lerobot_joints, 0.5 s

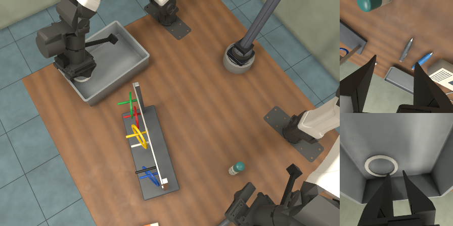R joints 1 12 109 38 89 -4, 423 -293 43, 36 3 -93, -8 100 0, 25. L joints -15 3 101 63 71 -11, 359 329 128, 29 -26 -92, 1 96 -27, 75. Camera 518 208 845, -24 -25 -94, -74 67 1
{"right_j1.pos": 0.8, "right_j2.pos": 12.2, "right_j3.pos": 109.1, "right_j4.pos": 37.7, "right_j5.pos": 88.6, "right_j6.pos": -3.6, "right_grip.pos": 33, "left_j1.pos": -14.7, "left_j2.pos": 3.0, "left_j3.pos": 100.7, "left_j4.pos": 63.4, "left_j5.pos": 71.0, "left_j6.pos": -10.6, "left_grip.pos": 100}

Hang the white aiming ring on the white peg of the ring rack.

{"right_j1.pos": 0.8, "right_j2.pos": 14.8, "right_j3.pos": 112.0, "right_j4.pos": 32.0, "right_j5.pos": 88.6, "right_j6.pos": -3.6, "right_grip.pos": 33, "left_j1.pos": -14.7, "left_j2.pos": 3.0, "left_j3.pos": 100.7, "left_j4.pos": 63.4, "left_j5.pos": 71.0, "left_j6.pos": -10.6, "left_grip.pos": 100}
